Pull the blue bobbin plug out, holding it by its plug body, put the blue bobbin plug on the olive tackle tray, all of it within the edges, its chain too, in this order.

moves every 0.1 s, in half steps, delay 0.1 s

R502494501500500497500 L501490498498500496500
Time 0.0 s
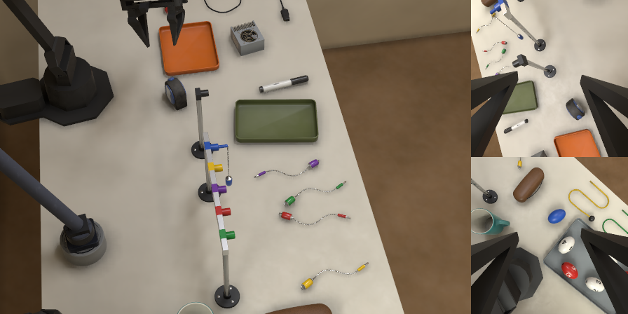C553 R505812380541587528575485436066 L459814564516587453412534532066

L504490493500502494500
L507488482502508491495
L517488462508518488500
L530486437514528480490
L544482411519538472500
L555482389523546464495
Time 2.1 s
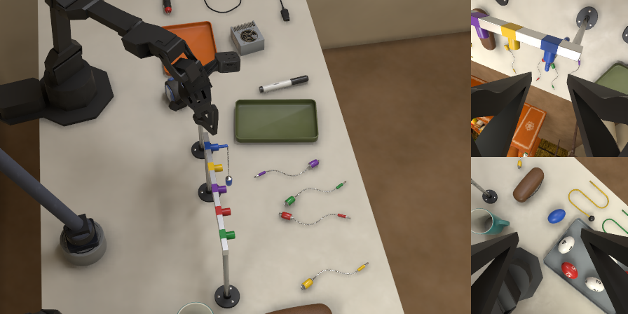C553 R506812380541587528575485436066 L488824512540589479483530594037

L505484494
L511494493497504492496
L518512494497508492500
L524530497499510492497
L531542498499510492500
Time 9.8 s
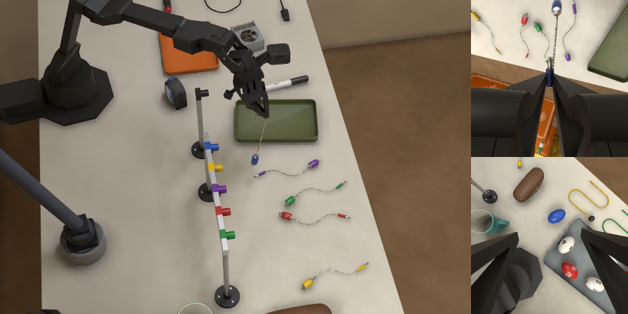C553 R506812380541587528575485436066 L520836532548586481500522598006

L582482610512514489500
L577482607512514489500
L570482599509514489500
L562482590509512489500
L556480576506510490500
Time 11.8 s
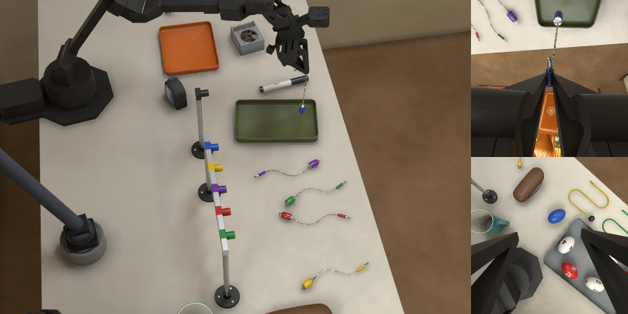C553 R506812380541587528575485436066 L543840566549586486518506598006

hold
hold
hold
hold
hold
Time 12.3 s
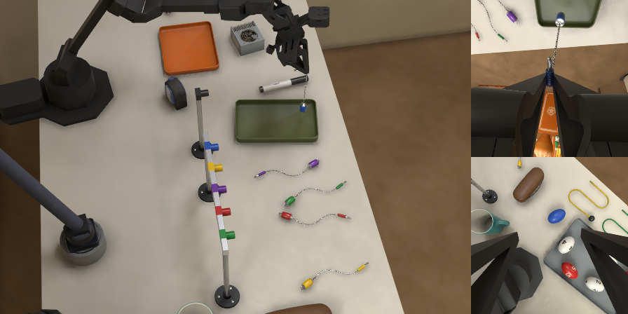C553 R506812380541587528575485436066 L543840566549586486518506598006

hold
hold
L505472504
L503482503
L499494504499502492500
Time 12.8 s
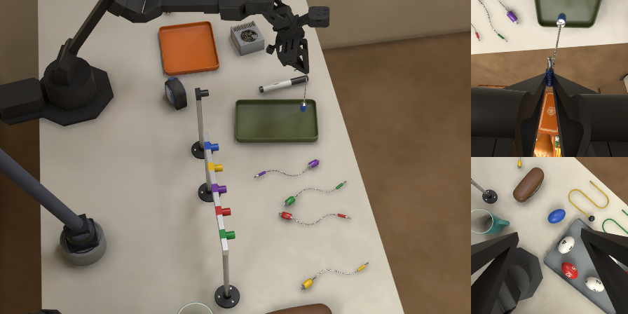C553 R506812380541587528575485436066 L543840566549586486518506598006

L489510504501502493500
L474516506502504491500
L456514505503506490500
L442518503506508487500
L429532503506510487500
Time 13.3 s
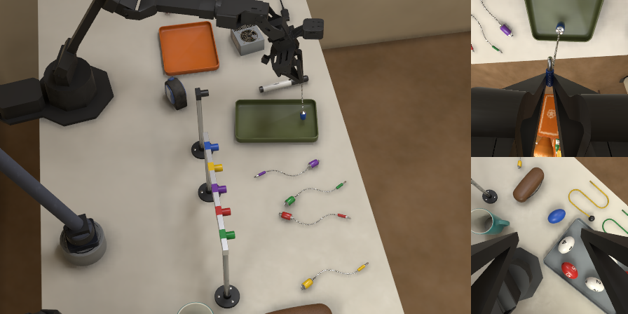C553 R506812380541587528575485436066 L539850567549586486520504598006

L419546499508510488500
L416554497508512488500
L417560495508512488500
L424562493505510488500
L436562492505508488500
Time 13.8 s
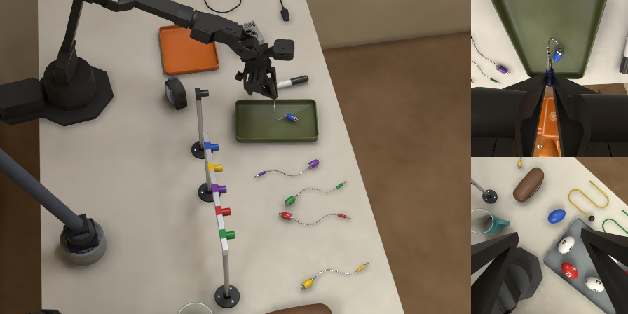C553 R506812380541587528575485436066 L523867568550586488526498596006

L451560493503508490500
L465554491503508490500
L481542492
L491536492
L497530492
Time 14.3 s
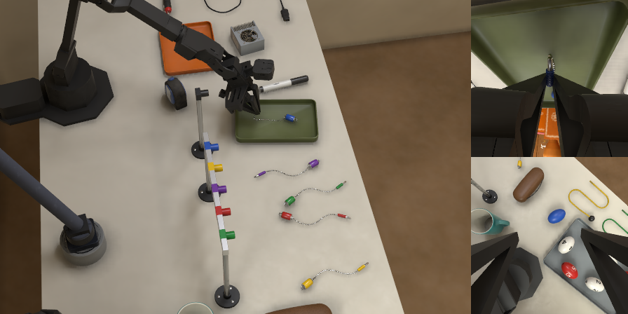C553 R506812380541587528575485436066 L514881568553584488529495595006

L499518492
L502506491
L502498491
hold
hold
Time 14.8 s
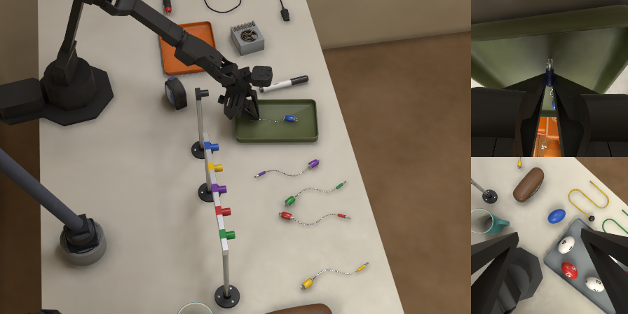C553 R506812380541587528575485436066 L513886568553584488530494595006

L502494494
L502496494498500499510
hold
hold
L504492495
L504490495500500497505
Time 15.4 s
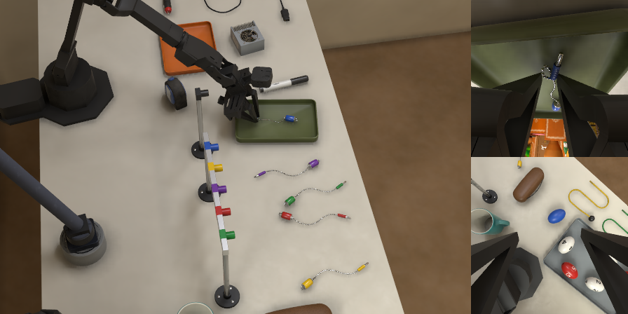C553 R506812380541587528575485436066 L513886567552584488530494595016

L503480497
L500464497500500497512
L497436500
L496400505498500493518
L494370516
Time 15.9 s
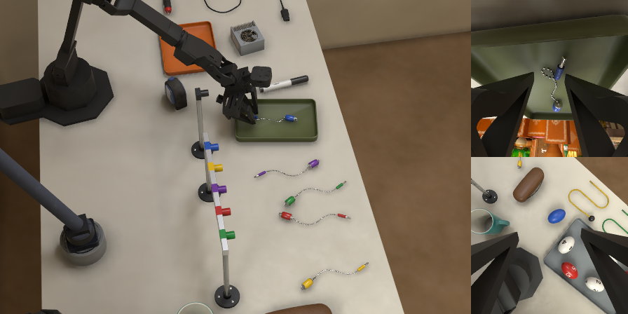C553 R506812380541587528575485436066 L512885568550586489530494595037

L491358526498500490520
L486356538
L485362542498498493510
L487380536
L492404528
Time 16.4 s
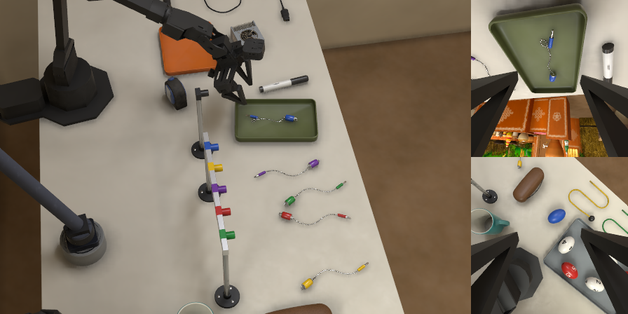C553 R506812380541587528575485436066 L507865573550586489531495595066

L500430516498500490500
hold
hold
hold
L510462503
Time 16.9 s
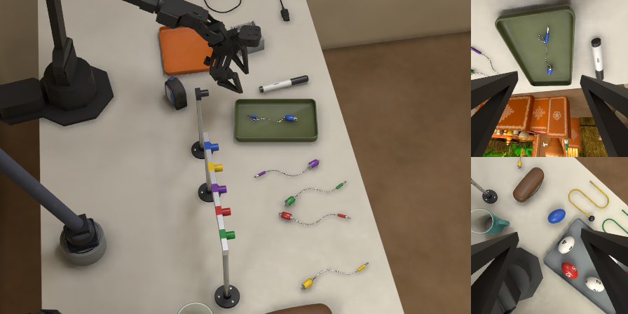C553 R506812380541587528575485436066 L505859575550586488531495595066

hold
hold
hold
hold
hold
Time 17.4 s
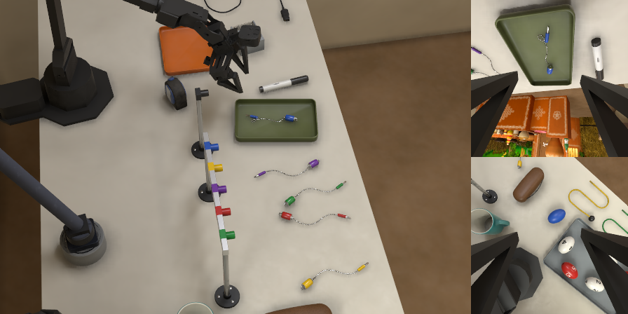C553 R506812380541587528575485436066 L505859575550586488531495595066

hold
hold
hold
hold
hold
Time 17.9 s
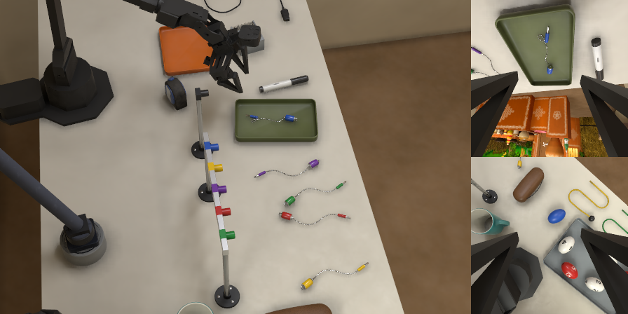C553 R506812380541587528575485436066 L505859575550586488531495595066

done
